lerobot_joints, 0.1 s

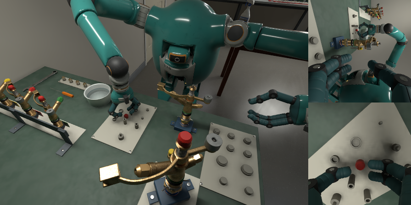R joints 131 50 -118 100 -68 57 99, 498 -113 27, -1 -1 -100, -82 57 1, 28, tips 0 -23 130, 12 22 130, -12 22 131. L joints 46 95 -27 84 -15 85 -98, 450 332 200, -3 -94 -34, -9 -34 94, 30, tips 0 24 145, 12 -23 146, -12 -23 146. Torso joints 412. Base. Camera 881 174 537, -67 -27 -69, -39 92 2
{"right_j1.pos": 131.3, "right_j2.pos": 50.5, "right_j3.pos": -117.7, "right_j4.pos": 100.1, "right_j5.pos": -68.5, "right_j6.pos": 57.3, "right_j7.pos": 98.7, "right_grip.pos": 22, "right_thumb_x.pos": 0.0, "right_thumb_y.pos": -22.8, "right_thumb_z.pos": 129.7, "right_index_x.pos": 11.5, "right_index_y.pos": 21.6, "right_index_z.pos": 130.3, "right_middle_x.pos": -11.5, "right_middle_y.pos": 22.1, "right_middle_z.pos": 130.6, "left_j1.pos": 46.2, "left_j2.pos": 94.6, "left_j3.pos": -26.6, "left_j4.pos": 84.1, "left_j5.pos": -15.1, "left_j6.pos": 85.2, "left_j7.pos": -97.8, "left_grip.pos": 24, "left_thumb_x.pos": 0.0, "left_thumb_y.pos": 24.4, "left_thumb_z.pos": 145.5, "left_index_x.pos": 11.5, "left_index_y.pos": -22.8, "left_index_z.pos": 146.4, "left_middle_x.pos": -11.5, "left_middle_y.pos": -23.0, "left_middle_z.pos": 146.3, "t1.pos": 412.0, "forward.pos": 0.0, "left.pos": 0.0, "turn_left.pos": 0.0}

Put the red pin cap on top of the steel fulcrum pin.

{"right_j1.pos": 130.9, "right_j2.pos": 50.2, "right_j3.pos": -117.8, "right_j4.pos": 100.0, "right_j5.pos": -68.7, "right_j6.pos": 57.0, "right_j7.pos": 98.7, "right_grip.pos": 22, "right_thumb_x.pos": 0.0, "right_thumb_y.pos": -23.6, "right_thumb_z.pos": 129.7, "right_index_x.pos": 11.5, "right_index_y.pos": 21.7, "right_index_z.pos": 130.2, "right_middle_x.pos": -11.5, "right_middle_y.pos": 22.2, "right_middle_z.pos": 130.5, "left_j1.pos": 46.2, "left_j2.pos": 94.6, "left_j3.pos": -26.6, "left_j4.pos": 84.1, "left_j5.pos": -15.2, "left_j6.pos": 85.2, "left_j7.pos": -97.8, "left_grip.pos": 24, "left_thumb_x.pos": 0.0, "left_thumb_y.pos": 24.1, "left_thumb_z.pos": 145.4, "left_index_x.pos": 11.5, "left_index_y.pos": -22.9, "left_index_z.pos": 146.4, "left_middle_x.pos": -11.5, "left_middle_y.pos": -22.9, "left_middle_z.pos": 146.3, "t1.pos": 412.0, "forward.pos": 0.0, "left.pos": 0.0, "turn_left.pos": 0.0}
